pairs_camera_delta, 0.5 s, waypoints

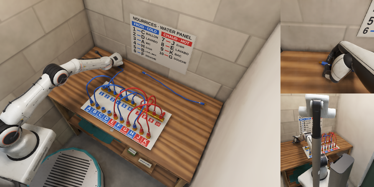R -245 -278 1594, -31 14 94, 74 -59 33, 1, tips 23 49 156, 26 80 157, 9 62 98, -14 57 87, -30 57 78. Base. Camera 1124, 0 -59 -80

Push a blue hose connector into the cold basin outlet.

position x=-33 y=+8 z=-47 rotation rx=-3.7 ry=-3.0 rz=-8.9 grip=-1 thumb thumb_x=+4 thumb_y=+26 thumb_z=-14 index index_x=+5 index_y=-23 index_z=-14 middle middle_x=+0 middle_y=+1 middle_z=-8 ring ring_x=+0 ring_y=+2 ring_z=-6 little little_x=-1 little_y=+2 little_z=-6 | base forward=+0 left=+0 turn_left=+0.0
